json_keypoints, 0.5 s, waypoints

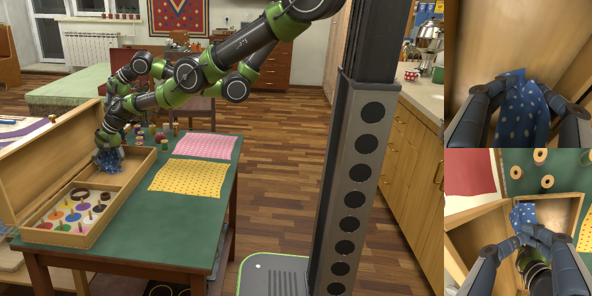R 733 -111 947, 24 6 -97, -97 2 -24, 0, tips 0 10 139, 12 12 144, -12 16 145. L 713 -7 785, -3 -2 -100, 96 29 -3, 31, tips 0 39 145, 12 -9 146, -12 -8 147. Base. Camera 178 1027 1371, 11 -90 -42, -99 -13 1
{"right": {"points": [704.3, -118.5, 1063.5, 743.0, -110.9, 949.7, 723.6, -110.5, 944.9], "thumb": [0.0, 10.0, 138.8], "index": [11.5, 12.4, 144.0], "middle": [-11.5, 16.4, 145.2]}, "left": {"points": [716.6, -4.9, 905.4, 737.7, 0.5, 784.7, 689.3, -13.9, 786.2], "thumb": [0.0, 39.3, 145.3], "index": [11.5, -8.9, 146.2], "middle": [-11.5, -7.9, 146.6]}, "base": [0.0, 0.0, 0.000]}

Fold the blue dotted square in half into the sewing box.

{"right": {"points": [704.8, -118.9, 1063.9, 743.5, -111.4, 950.1, 724.1, -111.0, 945.3], "thumb": [0.0, 26.2, 126.7], "index": [11.5, -4.1, 136.4], "middle": [-11.5, -3.1, 136.8]}, "left": {"points": [714.6, -3.9, 900.8, 732.3, 0.4, 780.2, 690.9, -12.0, 781.4], "thumb": [0.0, 38.6, 146.0], "index": [11.5, -1.4, 146.1], "middle": [-11.5, -0.3, 146.6]}, "base": [0.0, 0.1, 0.000]}
